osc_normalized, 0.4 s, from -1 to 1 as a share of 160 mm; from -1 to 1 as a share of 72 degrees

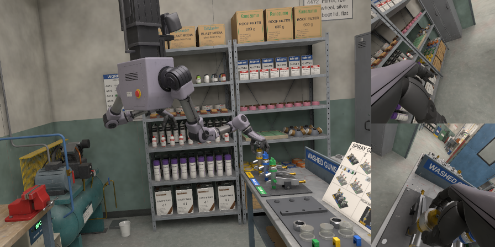R 578 -277 143, -1 0 -100, 57 -82 0, 46, tips 15 15 124, 23 76 125, 5 77 125, -12 42 58, -27 39 53. L 401 363 283, 0 0 -100, -100 0 0, 96, tips 15 12 123, 26 -105 124, 5 -106 125, -16 -106 122, -40 -102 103. Base. Camera -892 -1358 583, 64 76 -13, 76 -65 -8

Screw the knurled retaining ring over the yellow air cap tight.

[-0.005, 0.002, -0.004, 0.003, 0.000, 0.605, 0.04, 0.000, 0.000, 0.000, 0.001, 0.008, 0.000, 0.000, 0.000, 0.000, 0.002, -0.009, 0.030, -0.003, 0.000, 0.021, 0.000, 0.000, 0.000, 0.000, 0.000, 0.000, -1.00, 0.000, 0.000, 0.000, 0.000, 0.000, 0.000, 0.000, 0.000, 0.000, 0.000, 0.000, 0.000, 0.000, 0.000, 0.000, 0.000, 0.000, 0.000]
